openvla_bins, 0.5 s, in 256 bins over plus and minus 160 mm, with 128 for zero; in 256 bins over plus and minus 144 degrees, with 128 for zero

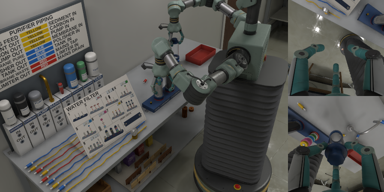R 205 -362 2050, 7 80 60, 53 -54 65, 51, tips 0 -33 146, 30 17 146, -29 16 146. L 90 -41 1525, 6 79 61, -23 -58 78, 69, tips 0 43 147, 37 -21 147, -37 -21 147. Base. Camera 2017, -6 -79 -60

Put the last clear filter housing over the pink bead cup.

120 136 73 125 89 99 66 128 128 128 128 128 128 128 128 128 128 128 128 128 128 128 125 128 128 128 128 128 128 128 128 128 128 128 128
